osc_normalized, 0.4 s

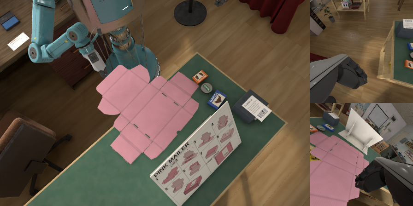R 425 -209 990, 0 0 -100, 100 0 0, 0, tips 14 38 124, 21 48 125, 4 49 125. L 389 452 1018, 2 -59 -81, -47 -72 51, 0, tips 15 -41 124, 21 -51 125, 4 -49 125. Base. Camera 1064 -197 1949, -37 11 -92, 49 87 -9

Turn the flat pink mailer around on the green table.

[0.000, 0.000, 0.000, 0.000, 0.000, 0.000, 1.00, 0.000, 0.000, 0.000, 0.000, 0.000, 0.000, 0.000, 0.000, 0.000, 0.000, 0.000, 0.000, 0.000, 0.000, 0.000, 1.00, 0.000, 0.000, 0.000, 0.000, 0.000, 0.000, 0.000, 0.000, 0.000, 0.018, -0.193, 0.042]
